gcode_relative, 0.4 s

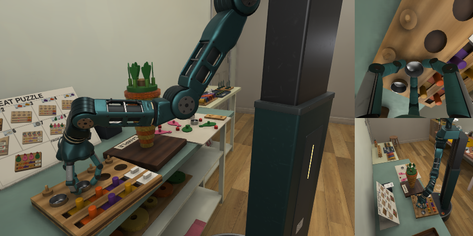R 284 454 804, 0 0 -100, -95 -32 0, 42, tips 0 -29 152, 26 15 152, -25 14 152. Base. Camera -342 603 1185, 72 -62 -30, -66 -75 -3

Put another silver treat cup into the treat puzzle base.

G91 G1 X0.1 Y-1.3 Z17.4 A0.0 B0.0 C0.0 S61.9
M100 (thumb) 0.0 -8.9 0.1
M100 (index) 9.6 5.0 0.1
M100 (middle) -8.3 4.7 -0.2
